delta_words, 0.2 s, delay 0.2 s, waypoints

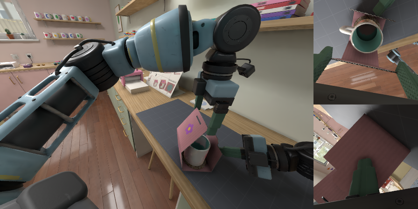R 216 330 229, -84 36 40, 5 79 -61, 0. L 140 195 247, 0 100 0, -2 0 -100, 104. Base. Camera 1263, 0 52 85, 100 0 0

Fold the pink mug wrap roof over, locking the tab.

R right 0 L right 18 down 27 away 1 tipright 1 close 1 B500500500
